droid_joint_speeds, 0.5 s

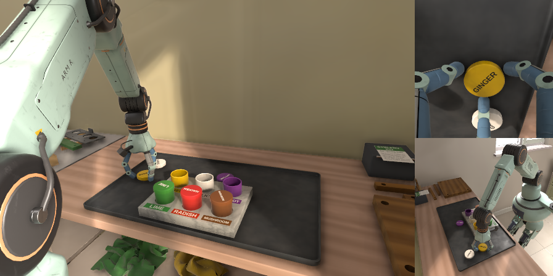R joints -22 41 90 -4 42 -35, 501 210 863, 1 0 -100, 49 87 0, 60, tips 0 -38 147, 33 19 147, -33 19 147. Torso joints 278. Base. Camera -128 -295 1267, 86 37 -35, 38 -92 -5

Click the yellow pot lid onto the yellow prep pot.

[0.00, 0.00, 0.00, 0.00, 0.00, 0.00, 0.75, 0.000, 0.043, -0.013, -0.053, -0.031, -0.021, 0.053, -0.031, -0.021, 0.000, 0.000, 0.000, 0.000]
